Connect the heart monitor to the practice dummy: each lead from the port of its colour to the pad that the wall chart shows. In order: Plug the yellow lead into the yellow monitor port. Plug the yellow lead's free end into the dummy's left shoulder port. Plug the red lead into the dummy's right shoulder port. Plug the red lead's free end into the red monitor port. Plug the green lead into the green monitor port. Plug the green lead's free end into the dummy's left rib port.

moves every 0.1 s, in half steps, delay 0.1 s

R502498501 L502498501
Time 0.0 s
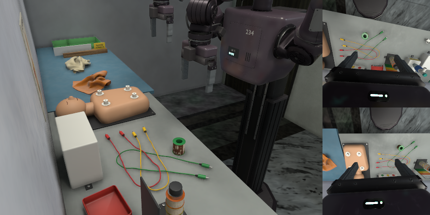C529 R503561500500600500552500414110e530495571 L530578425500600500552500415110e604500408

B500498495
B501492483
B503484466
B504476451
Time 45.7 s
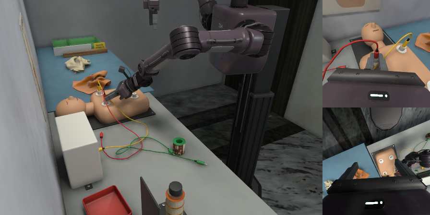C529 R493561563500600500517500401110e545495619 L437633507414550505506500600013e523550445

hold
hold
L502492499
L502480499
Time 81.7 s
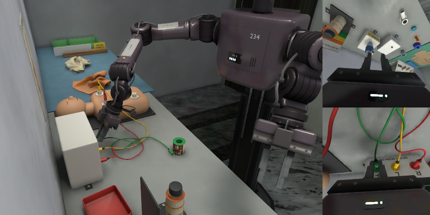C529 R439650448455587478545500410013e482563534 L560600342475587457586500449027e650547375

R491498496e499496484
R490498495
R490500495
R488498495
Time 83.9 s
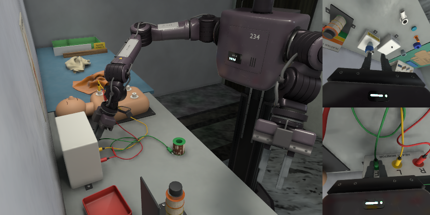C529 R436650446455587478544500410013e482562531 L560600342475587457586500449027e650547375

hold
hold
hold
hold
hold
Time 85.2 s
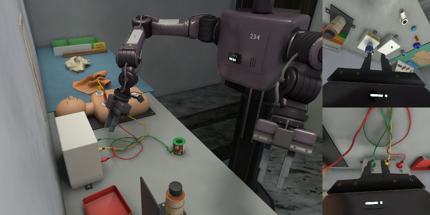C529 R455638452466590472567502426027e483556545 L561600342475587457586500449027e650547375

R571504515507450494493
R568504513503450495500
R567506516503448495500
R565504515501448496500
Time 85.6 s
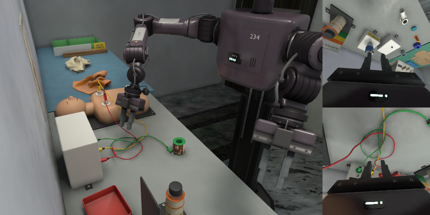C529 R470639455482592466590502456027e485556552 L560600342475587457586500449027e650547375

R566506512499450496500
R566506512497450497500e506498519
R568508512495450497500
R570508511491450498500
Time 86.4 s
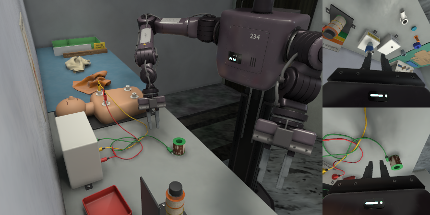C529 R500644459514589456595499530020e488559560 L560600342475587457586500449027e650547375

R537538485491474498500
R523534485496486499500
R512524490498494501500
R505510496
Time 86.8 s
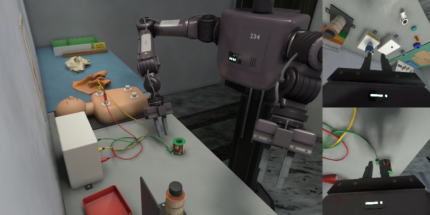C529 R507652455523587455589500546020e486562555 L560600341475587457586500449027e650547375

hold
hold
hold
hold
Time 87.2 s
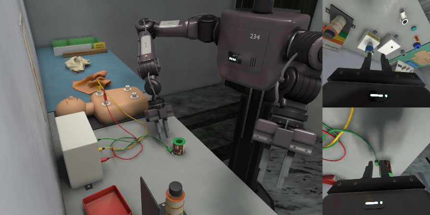C529 R507653455523586455589501546020e486562555 L560600342475587457586500449027e650547375

R503508497500498500500e495500483
R506518492500496500500e492502473
R509522487500494500500
R507522490
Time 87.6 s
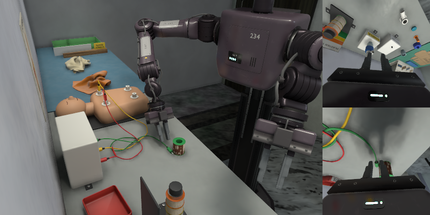C529 R508656453524587456588500548020e485563551 L560600342475587457586500449027e650547375

R508518491500498500500
R507516494
hold
R500502500
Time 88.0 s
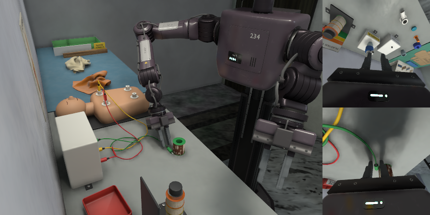C529 R509660451524587456587500549020e484564548 L560600342475587457586500449027e650547375

R500498500500500500480
hold
R501498502
hold
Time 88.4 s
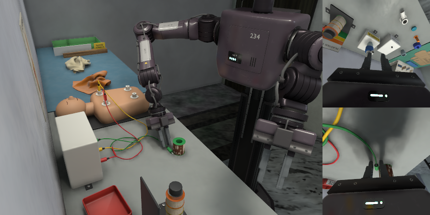C529 R509660451524587456587500549011e484564548 L560600342475587457586500449027e650547375

hold
hold
hold
hold
R493498510
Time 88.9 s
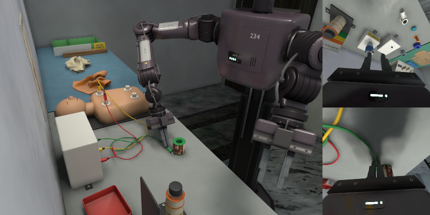C529 R509660451524587456587500549003e484564548 L560600342475587457586500449027e650547375

R485498521
R481496526
R481498526
R482498524
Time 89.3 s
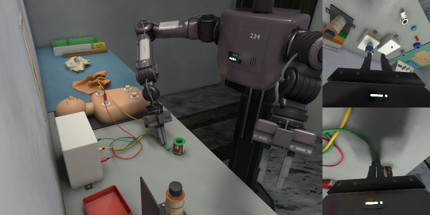C529 R505660456524587456587500549003e485564553 L560600342475587457586500449027e650547375

R485500519500500500524
R493500510
R499500504
hold
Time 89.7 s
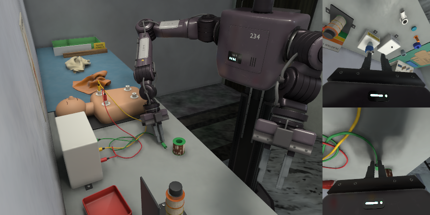C529 R503660459525587456587500549024e486563555 L560600342475587457586500449027e650547375

hold
hold
hold
hold
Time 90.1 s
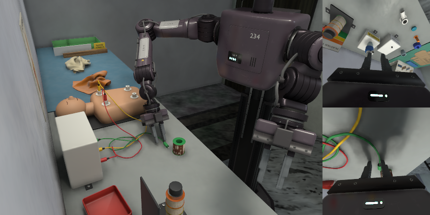C529 R503660459525587456587500549027e486563555 L560600342475587457586500449027e650547375

R508484498500498500500
R515472494500496500500
R519476488500496500500
R525488486
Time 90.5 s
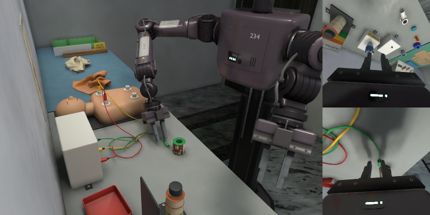C529 R505656458525587457586500551027e486562555 L560600342475587457586500449027e650547375

R516494491500498500500
hold
hold
hold
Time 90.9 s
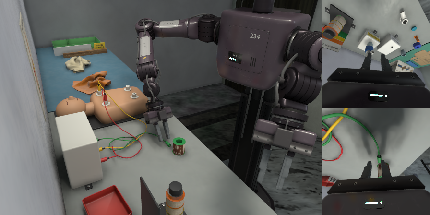C529 R507655456526587457586500552027e485562553 L560600342475587457586500449027e650547375

hold
R502500501
hold
hold
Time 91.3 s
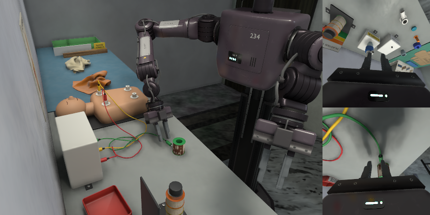C529 R507655456526587457586500552027e485563553 L560600342475587457586500449027e650547375

hold
hold
hold
hold
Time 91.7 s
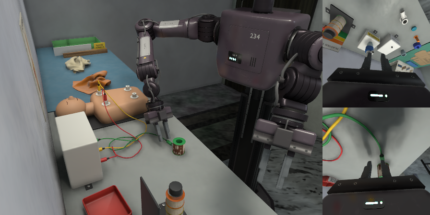C529 R507655456526587457586500552027e485563553 L560600342475587457586500449027e650547375

hold
hold
hold
hold
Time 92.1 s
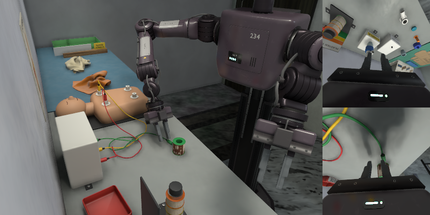C529 R507655456526587457586500552027e485563553 L560600342475587457586500449027e650547375

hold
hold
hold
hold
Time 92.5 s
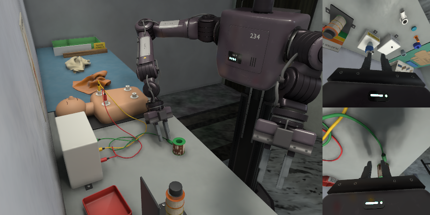C529 R507655456526587457586500552027e485563553 L560600342475587457586500449027e650547375

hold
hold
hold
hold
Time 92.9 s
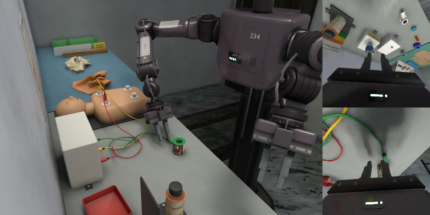C529 R507655456526587457586500552027e485563553 L560600342475587457586500449027e650547375

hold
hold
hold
R509494518500486500500
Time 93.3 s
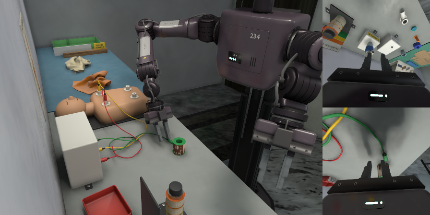C529 R507655456526587457586500552027e485563553 L560600342475587457586500449027e650547375

R520490532500474500500
R520492532500474500500e502490506
R516498527500478500500e497490497
R509500516500486500500
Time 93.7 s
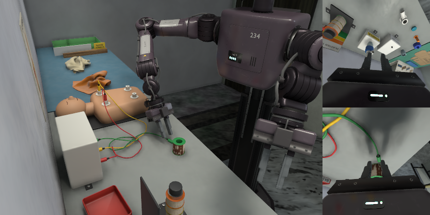C529 R511654462533587463575500567027e486560555 L560600342475587457586500449027e650547375

hold
hold
hold
R506508500
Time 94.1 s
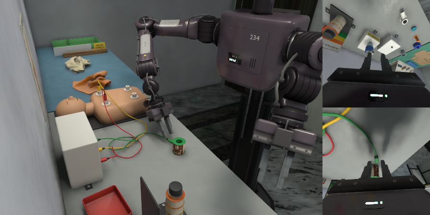C529 R511654462534587463573500568027e486560555 L560600342475587457586500449027e650548375

R510516497
R512520497
R511520495
R509518495
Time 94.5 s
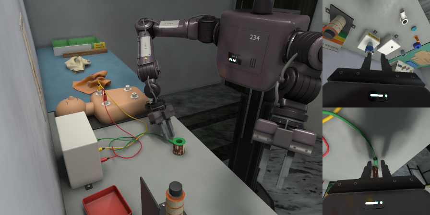C529 R513658462534587464573500568027e485562554 L560600342475587457586500449027e650548375

R507512496
R503506497
hold
hold
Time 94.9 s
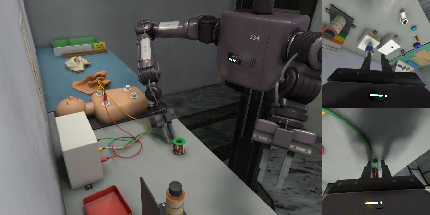C529 R514660460534587463573500568027e485563551 L560600342475587457586500449027e650548375

R503498503500500500473
hold
hold
hold
hold
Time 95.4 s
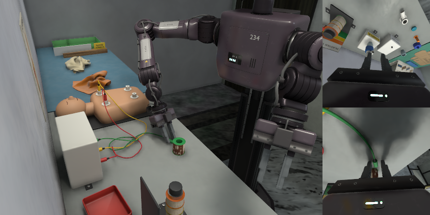C529 R514660461534587463573500568017e485563552 L560600342475587457586500449027e650548375

hold
hold
hold
R494480508
R488458516497498503500
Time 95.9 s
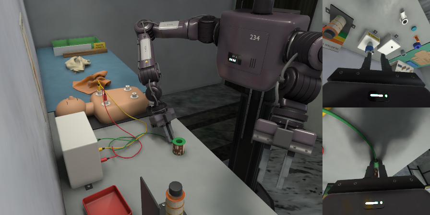C529 R514660461534587463573500568013e485563552 L560600342475587457586500449027e650548375

R476436524488486510500
R465422531482476516500
R456420536477470521500
R452426537474464524500
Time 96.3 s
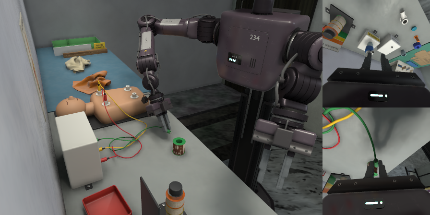C529 R508645466531586459564514576013e491558567 L560600342475587457586500449027e650548375

R453434541472464527500
R455442544473464529500
R460450549475464530500
R465458550475466530500
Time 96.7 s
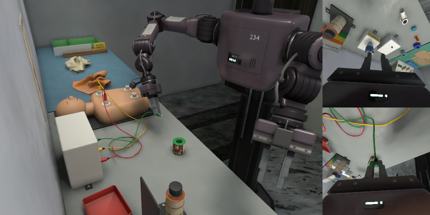C529 R497631475526582449535541584013e503558583 L560600342475587457586500449027e650548375

R466462549476466532500
R468466553477466534500
R468468553477468534500
R468472555479468535500
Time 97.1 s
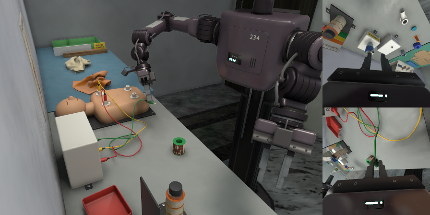C529 R489623487520578440501561579013e517559594 L560600342475587457586500449027e650548375

R471474556480468537500
R473476556480470537500
R471478556480470539500e546506522
R471482558480470539500e544508516
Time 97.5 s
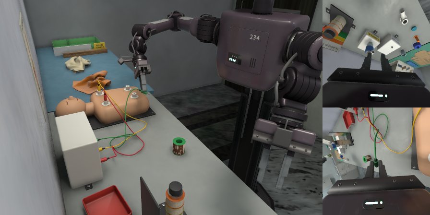C529 R483618498515573434470567568013e526560599 L560600342475587457586500449027e650548375

R472484560481472541500
R474484562483472542500
R472484562485472542500
R471486565485474542500
